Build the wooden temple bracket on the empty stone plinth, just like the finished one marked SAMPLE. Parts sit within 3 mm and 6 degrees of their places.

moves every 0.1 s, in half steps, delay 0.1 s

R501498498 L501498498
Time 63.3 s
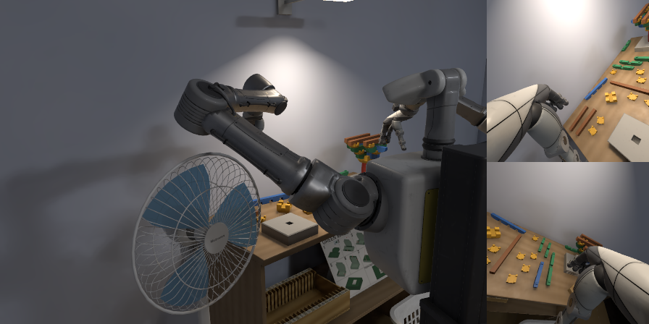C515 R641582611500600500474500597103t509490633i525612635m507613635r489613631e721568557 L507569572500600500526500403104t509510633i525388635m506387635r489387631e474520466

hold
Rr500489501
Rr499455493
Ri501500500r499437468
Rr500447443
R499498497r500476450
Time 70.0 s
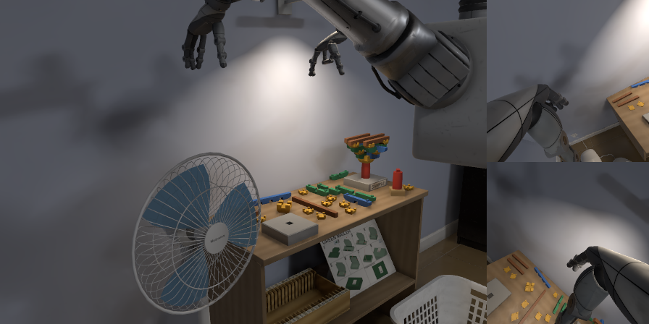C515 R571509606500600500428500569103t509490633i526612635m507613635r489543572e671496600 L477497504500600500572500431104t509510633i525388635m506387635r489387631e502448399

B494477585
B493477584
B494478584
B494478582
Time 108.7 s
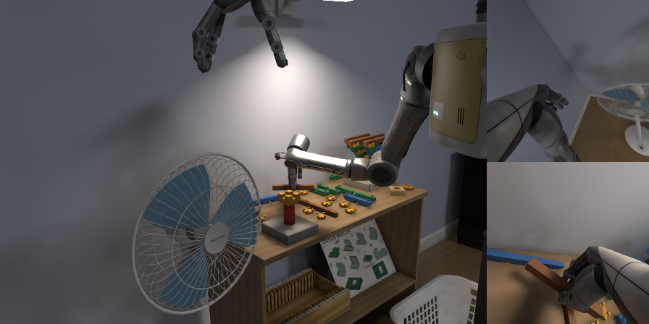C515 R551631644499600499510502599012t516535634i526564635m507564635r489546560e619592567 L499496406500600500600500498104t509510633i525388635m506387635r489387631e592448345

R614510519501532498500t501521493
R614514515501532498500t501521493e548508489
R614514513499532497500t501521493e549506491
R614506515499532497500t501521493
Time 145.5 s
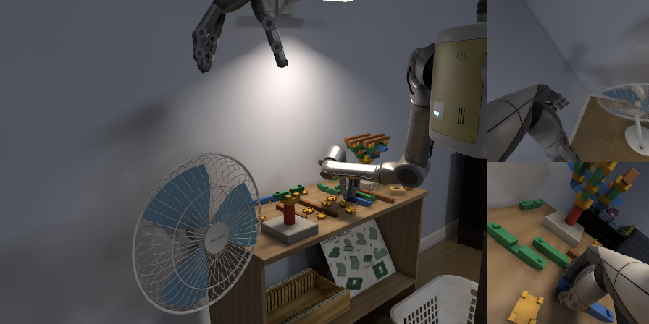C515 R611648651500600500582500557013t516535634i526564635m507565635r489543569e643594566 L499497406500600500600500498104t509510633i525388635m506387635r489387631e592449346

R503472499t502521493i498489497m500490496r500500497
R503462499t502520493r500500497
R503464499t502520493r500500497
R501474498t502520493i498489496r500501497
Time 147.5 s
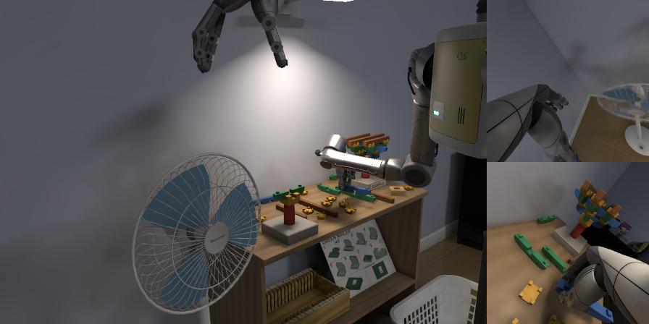C515 R604633646500600501567499575012t516535634i525564636m508564635r489547561e649594565 L499496406500600500600500498104t509510633i525388635m506387635r489387631e592448346

R462462474500462500500t502521493
R463462472499462502500t502521493
R462462474499462502500t502521493
R463462475500462500500t502521493
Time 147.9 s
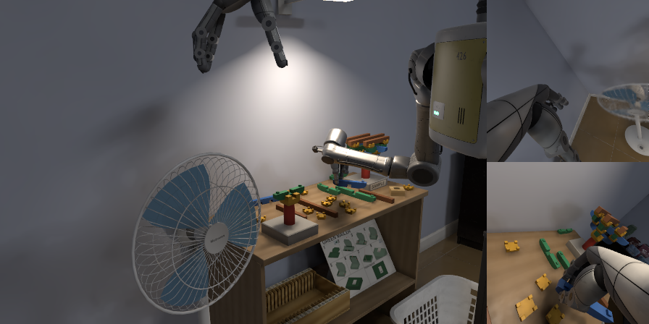C515 R595626641501600501543499590012t516535634i525564636m508564635r489547561e653593565 L499497406500600500600500498104t509510633i525388635m506387635r489387631e592448346

R463462472500462500500t502521493
R462464474499462502500t502521493e515488519
R462464474497460501500t502521493e515486523
R462464474497460501500t502521493e511486523
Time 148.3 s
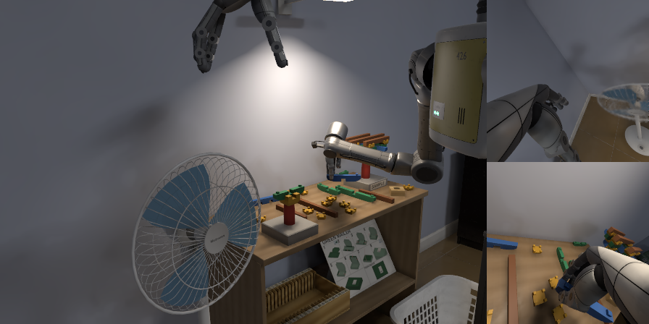C515 R587618635501600501516499599012t516535634i525564636m508564635r489547561e657591567 L499497406500600500600500498104t509510633i525388635m506387635r489387631e592448346

R460464473499462502500t502521493e507488521
R462464474500462500500t502521493e505486525
R462464474500462500500t502521493e504486527
R462464474499462502500t502521493e502484528
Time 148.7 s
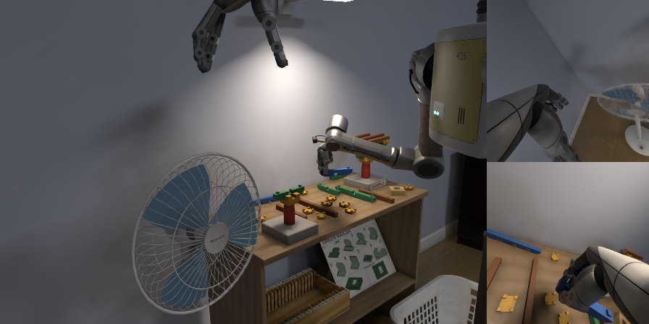C515 R578611630501600501487499599012t516535634i525564636m508564635r489547561e659588572 L499497406500600500600500498104t509510633i525388635m506387635r489387631e592448346

R460464473499462502500t501521493
R460464473500462500500t501521493
R459466475500462500500t501521493
R459466475499462502500t501521493
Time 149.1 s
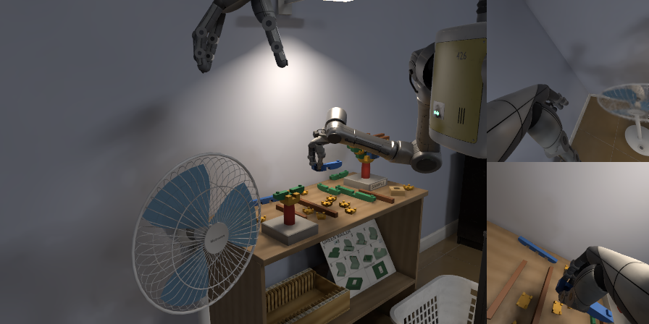C515 R569603624501600501460499592012t516535634i525564636m508564635r489547561e659585578 L499496406500600500600500498104t509510633i525388635m506387635r489387631e592448346

R457468474499462502500t501521493
R457468474499462502500t501521493
R456470476499462502500t501521493
R454472475500462500500t501521493
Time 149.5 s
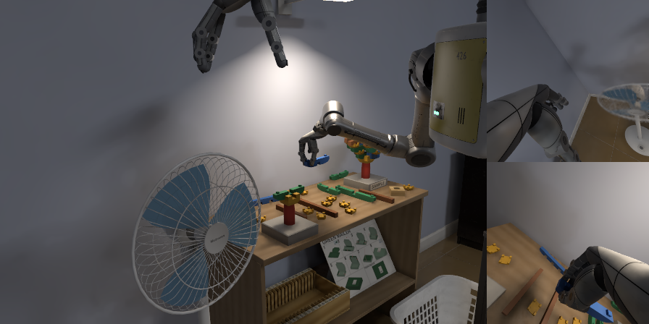C515 R560597619500600501436499577012t516535634i525564636m508564635r489547561e657581585 L499497406500600500600500498104t509510633i525388635m506387635r489387631e592448346

R453474474500460500500t501521493
R453478474499462502500t501521493
R452482471499462502500t501521493
R453490469499462502500t501521493
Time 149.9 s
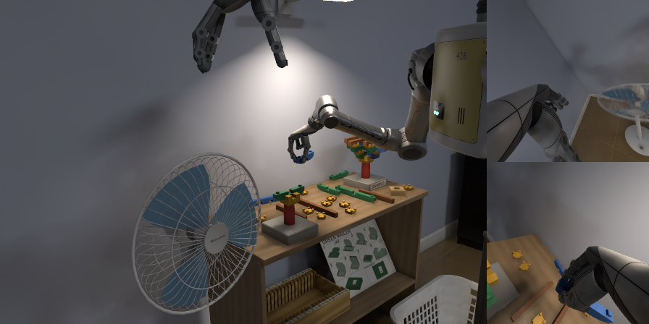C515 R549592613500600501417499556012t516535634i525564636m508564635r489547561e652576592 L499497407500600500600500498104t509510633i525388635m506387635r489387631e592448346

R461496462499462502500t501521493
R475500452499462502500t501521493
R490502444500462500500t501521493
R500504442499462502500t501521493
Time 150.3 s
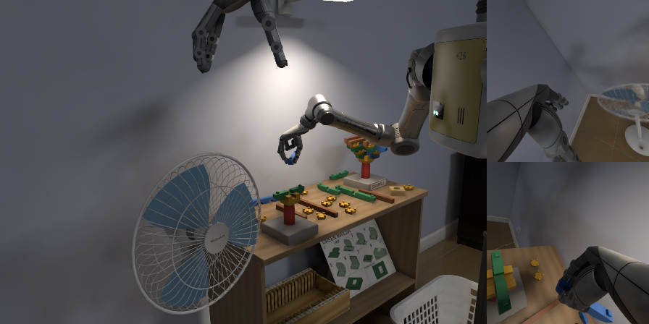C515 R541591605500600501405499530012t516535634i525564636m508564635r489547561e647573597 L499497407500600500600500498104t509510633i525388635m506387635r489387631e592448346

R506506440497460501500t501521493i499490497
R507506441497460501500t501521493
R506506440500462500500t501521493
R506508440500462500500t501521493i498490496
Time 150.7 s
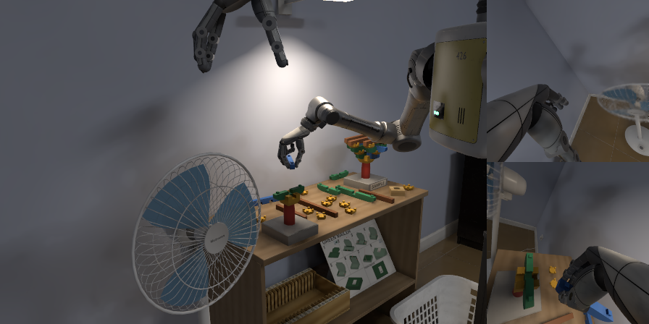C515 R541593593499600501400499502012t516535634i526564636m508565635r489547561e649570599 L499496406500600500600500498104t509510633i525388635m506387635r489387631e592448345

R504510439499462502500t501521493
R504510439497462501500t501521493
R505510442498462499500t501521493
R504510444500462500500t502521493
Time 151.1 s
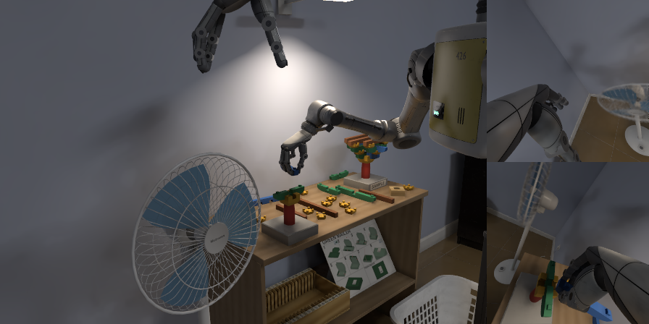C515 R542595580499600501403499474012t516535634i526563635m508565635r489547561e649568601 L499497406500600500600500498104t509510633i525388635m506387635r489387631e592448346

R504512448499466502500t502521493
R503510454497470501500t502521493
R503512463498478499500t502521493
R503514472500486500500t502521493
